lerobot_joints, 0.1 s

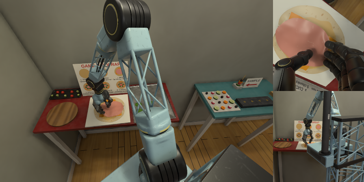R joints 18 34 21 119 -27 31 -65, 626 -12 63, 1 -3 -100, 3 100 -3, 30, tips 0 -27 176, 30 25 178, 0 26 179, -30 26 178. Torso joints 586. Base. Camera 5 154 839, 56 -43 -71, -60 -80 0
{"j1.pos": 17.5, "j2.pos": 34.3, "j3.pos": 20.9, "j4.pos": 118.7, "j5.pos": -26.6, "j6.pos": 31.3, "j7.pos": -65.1, "grip.pos": 20, "thumb_x.pos": 0.0, "thumb_y.pos": -27.4, "thumb_z.pos": 176.1, "index_x.pos": 30.3, "index_y.pos": 25.2, "index_z.pos": 178.1, "middle_x.pos": 0.0, "middle_y.pos": 25.7, "middle_z.pos": 178.7, "ring_x.pos": -30.3, "ring_y.pos": 25.7, "ring_z.pos": 178.2, "t1.pos": 585.5, "forward.pos": 0.0, "left.pos": 0.0, "turn_left.pos": 0.0}

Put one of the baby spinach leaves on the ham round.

{"j1.pos": 15.3, "j2.pos": 33.0, "j3.pos": 18.3, "j4.pos": 118.5, "j5.pos": -28.9, "j6.pos": 33.2, "j7.pos": -63.2, "grip.pos": 20, "thumb_x.pos": 0.0, "thumb_y.pos": -27.8, "thumb_z.pos": 176.4, "index_x.pos": 30.3, "index_y.pos": 25.5, "index_z.pos": 177.4, "middle_x.pos": 0.0, "middle_y.pos": 25.5, "middle_z.pos": 178.7, "ring_x.pos": -30.3, "ring_y.pos": 26.0, "ring_z.pos": 178.3, "t1.pos": 585.4, "forward.pos": 0.0, "left.pos": 0.0, "turn_left.pos": 0.0}
